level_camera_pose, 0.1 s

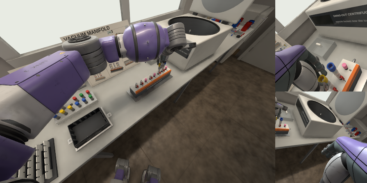R 397 130 104, 0 100 0, 21 0 98, 96, tips 15 -12 123, 21 106 124, 4 106 125, -13 107 122. L 134 342 442, 4 100 2, 15 2 -99, 14, tips 15 -32 125, 24 -61 126, 6 -61 125, -10 -43 56. Base. Head 12 54. Camera 1244, 0 81 58, 100 0 0
R599533276500600500521500598096t500500500i500500500m500500500r500500500 L533586361504600502515502401014t500500500i500500500m500500500r500500500 B500500500 E500500

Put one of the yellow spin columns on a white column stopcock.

L533586361504600502515502401018t500502500i500497500m500497500 E501500
